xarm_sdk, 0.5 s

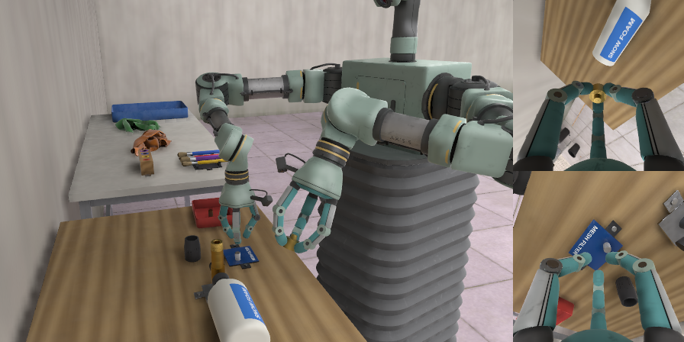R 437 -143 917, 0 0 -100, 99 -10 0, 26, tips 0 -21 146, 18 10 147, -18 10 146. L 540 222 1081, 50 1 -87, -62 -69 -37, 18, tips 0 17 146, 15 -9 147, -14 -9 146. Base. Camera 968 776 1433, -51 -80 -31, -84 54 -1
right.set_servo_cartesian([437.3, -143.0, 917.1, -179.9, 0.1, 84.1])
right.set_gripper_position(153)
right.move_thumb(0.0, -20.7, 146.3)
right.move_index(18.2, 10.4, 146.5)
right.move_middle(-17.9, 10.3, 146.3)
left.set_servo_cartesian([540.5, 221.8, 1081.4, -157.1, -19.9, -50.2])
left.set_gripper_position(106)
left.move_thumb(0.0, 16.5, 145.5)
left.move_index(15.0, -9.0, 146.6)
left.move_middle(-14.1, -9.0, 146.3)
base.move(0.0, 0.0, 0.0)

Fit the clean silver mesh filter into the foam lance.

right.set_servo_cartesian([448.9, -128.9, 917.9, -179.9, 0.1, 85.7])
right.set_gripper_position(154)
right.move_index(18.2, 10.6, 146.5)
right.move_middle(-17.7, 9.7, 146.3)
left.set_servo_cartesian([540.5, 222.5, 1081.3, -157.1, -19.9, -50.2])
left.set_gripper_position(19)
left.move_thumb(1.0, -0.5, 136.5)
left.move_index(-15.0, 5.0, 124.6)
left.move_middle(14.6, 3.6, 126.3)
base.move(-0.1, 0.0, 0.0)
